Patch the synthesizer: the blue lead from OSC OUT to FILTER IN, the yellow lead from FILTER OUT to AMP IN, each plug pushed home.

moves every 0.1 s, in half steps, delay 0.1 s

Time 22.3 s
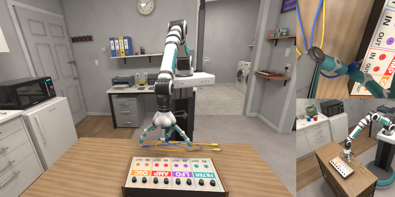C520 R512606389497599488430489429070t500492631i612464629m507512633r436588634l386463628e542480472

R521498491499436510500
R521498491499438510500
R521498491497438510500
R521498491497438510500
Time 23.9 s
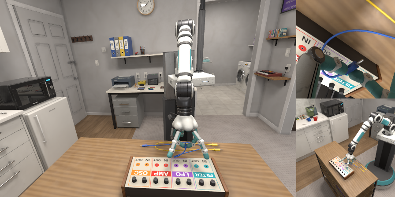C520 R533608377497597476593494464070t500492631i612464629m507512633r436588634l386463628e552481468

R513510494
R506502499500498500500
hold
hold
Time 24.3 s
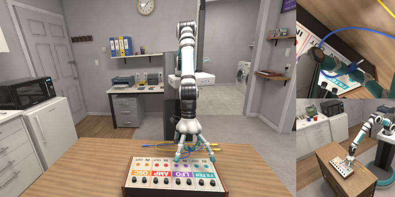C520 R536610376497597476595495468070t500492631i612464629m507512633r436588634l386463628e553483466

hold
R498498502
R496498503
hold
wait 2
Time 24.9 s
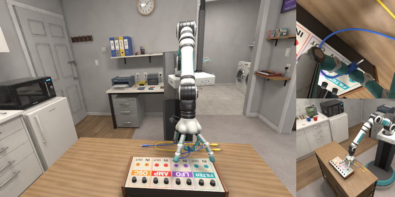C520 R535610376497597476595495468070t500492631i612464629m507512633r436588634l386463628e553483466

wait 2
R498508502502502498500r497504498l495499495
R498520502503504494500
R498524500505504493500r497504497
R500524500505502493500r497504497l498499498
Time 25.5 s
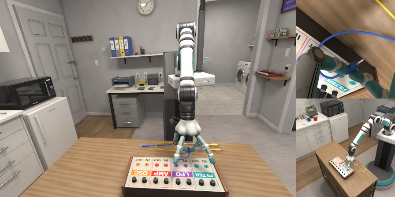C520 R535613376499597477594493467073t500492631i612464629m507512634r434591633l384462626e552485465

R500524500503502496500
R498524502502502498500
R498522502
R498522502
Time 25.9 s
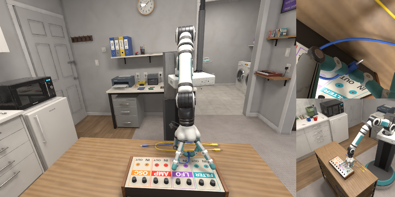C520 R535619375502598480593491465076t500492630i612464629m507512633r431595629l382462624e551490462

R500520500
R500516500l502501502
R500512500
Rt500506496l502501502
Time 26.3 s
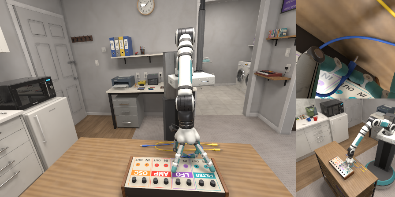C520 R535622375502598480593491465077t500493629i612464629m505514633r431595629l382462624e551492462

R500502500m498486491l503501502
Rl503501503
R501494504l503501503
R501488508
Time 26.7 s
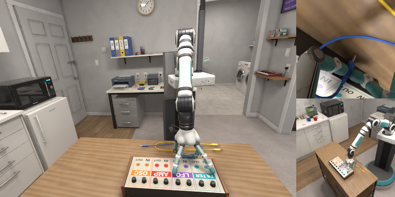C520 R535622375502598480593491465077t500492630i612464629m506514634r431595629l387463628e551492461

R501474508
R501462504
R504448497498496498500
R511444492494490499500
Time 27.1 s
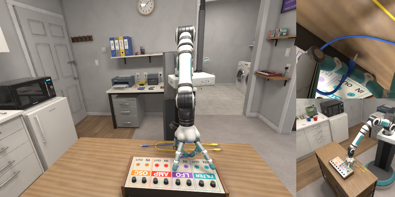C520 R536617376502598480593491465077t500492631i612464629m507512634r431595629l388464629e551488463

R523454473484480500500
R533468457476468499500
R536480453474464500500
R534484453476466499500
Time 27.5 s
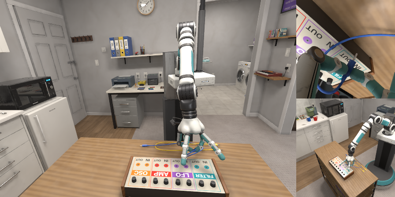C520 R542607369508594468598487485077t500492631i612464629m508512634r431595629l388464629e553483466

R531486460478470499500
R527488464480474499500
R524490469484480500500
R519492475488486500500
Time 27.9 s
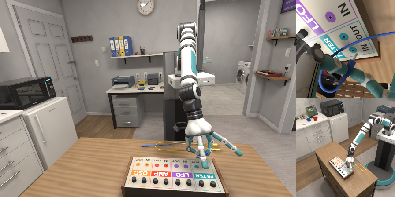C520 R548605360516589457599486506077t500492631i612464629m508512634r431595629l388464629e554485465

R510492487494492499500
hold
R500498502
hold
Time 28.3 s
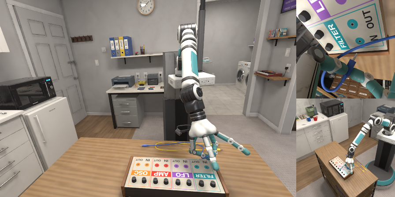C520 R551604356519587454598486514077t500492631i612464629m508512634r431595629l388464629e554486464

hold
hold
R500510502495498495500
R500522500492498489500
R498526500492498489500
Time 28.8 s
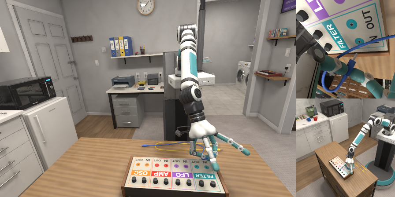C520 R551606356522585452597483515077t500492631i612464629m508512634r431595629l388464629e554487464

R498520500493498491500
R498516502495500495500
R500512502
R500506502
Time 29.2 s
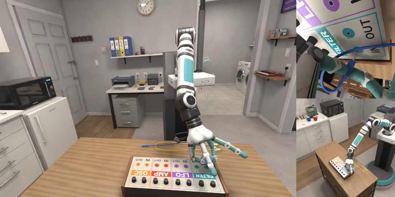C520 R551610355527582449596479516077t500492631i612464629m508512634r431595629l388464629e551491462

hold
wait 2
R500500502
R500502502
hold
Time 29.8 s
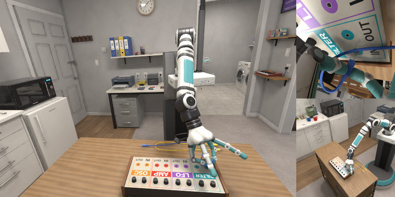C520 R551611355527582449596479516077t500492631i612464629m508512634r431595629l388464629e551492461

R498500502
R499502504
R499504504
R499502504
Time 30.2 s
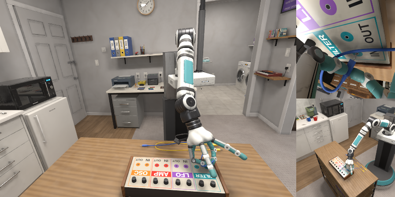C520 R551612356527582449596479516077t500492631i612464629m508512634r431595629l388464629e551492461

hold
hold
R499500506
R497498508
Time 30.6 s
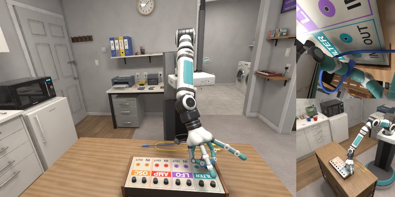C520 R551612356527582449596479516077t500492631i612464629m508512634r431595629l388464629e551492461

R495498511
R495498511
R497498510
R497500510
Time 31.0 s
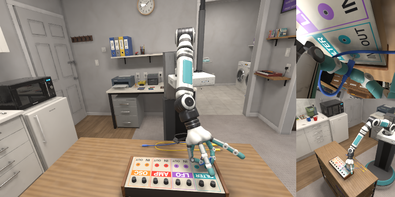C520 R550612357527582449596479516077t500492631i612464629m507513634r431595629l388464629e550491462

R495500511
R495500511
hold
hold
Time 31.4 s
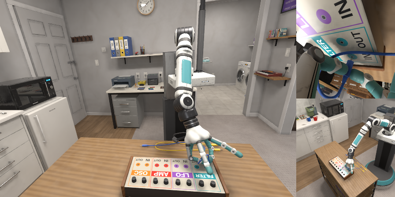C520 R549612359527582449596479516077t500492631i612464629m507513634r431595629l388464629e550490462

hold
R500502502
R500506502
R500508502
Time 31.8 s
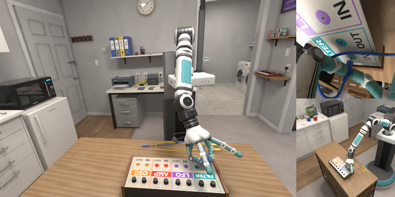C520 R549612359527582449596479516077t500492630i612464629m506513634r431595629l388464629e550490462

R498506500
R498504502
R500504502
hold
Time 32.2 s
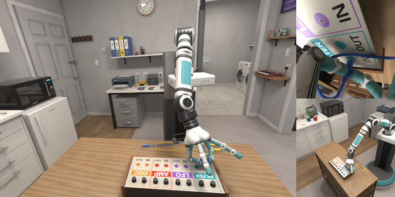C520 R549614359527582449596479516077t500493630i612464629m506514634r431595629l388464629e550491462

hold
R500500502t500492503i501499500m501496499r515480516l499500500
R500498502502500502500t500470509r519473517
R502496502509498507500r519474514
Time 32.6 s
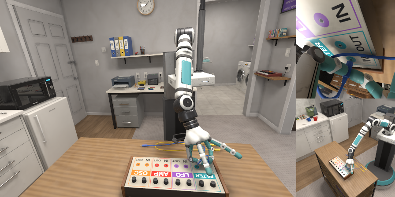C520 R549614359526582449596479516071t500489631i613463629m506512634r437586638l387464629e550491462

R502494502516496512500r513482505
R502496502520494515500r509488501
R502496502522494515500r507490500
R502496502522494515500r507491500
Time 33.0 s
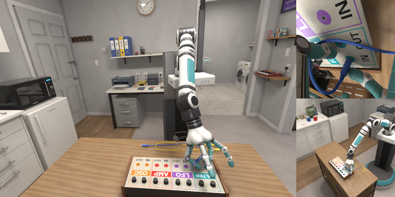C520 R550614359521589459597485517068t500464639i613463629m507510633r454563647l387464629e552492461

R500498502522496515500t500499501r506491500
R502498502522496517500r507491500
R502498502520496515500t500499501r507491500
R500496502511496509500r507491500
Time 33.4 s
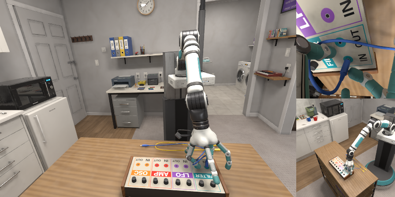C520 R550614360511596475598493519060t500462640i613463629m507510633r462552646l387464629e556496459

Rr507491500
R498498502500500500500r507490500
Rr507490499
Rr507490494
